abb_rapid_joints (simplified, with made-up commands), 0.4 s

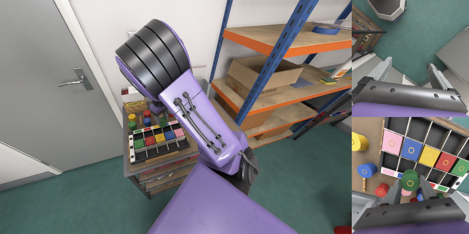R joints 147 -15 -28 113 51 -55 -26, 448 -358 885, 0 -1 -100, 5 100 -1, 49. L joints 165 -14 -38 98 49 -94 -12, 429 402 1100, 0 0 -100, 0 100 0, 94. Torso joints 663. Base. Head -50 47. Camera 101 -62 1380, 44 -53 -73, -77 -64 0
T_ROB_R: MoveAbsJ [146.8,-14.6,-27.8,113.2,50.8,-55.4,-26.1], v10, fine, tool0;
T_ROB_R: g_MoveTo 48.5;
T_ROB_L: MoveAbsJ [164.8,-13.7,-38.3,98.4,48.5,-93.7,-12.0], v10, fine, tool0;
T_ROB_L: g_MoveTo 94.0;
Set_torso [663.2];
Set_base [0.0,0.0,0.0];
Set_head [-50.5,46.5];

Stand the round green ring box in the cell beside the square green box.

T_ROB_R: MoveAbsJ [147.1,-15.3,-10.7,103.9,40.1,-55.5,4.2], v300, fine, tool0;
T_ROB_R: g_MoveTo 43.7;
T_ROB_L: MoveAbsJ [164.8,-13.7,-38.3,98.4,48.5,-93.8,-11.9], v10, fine, tool0;
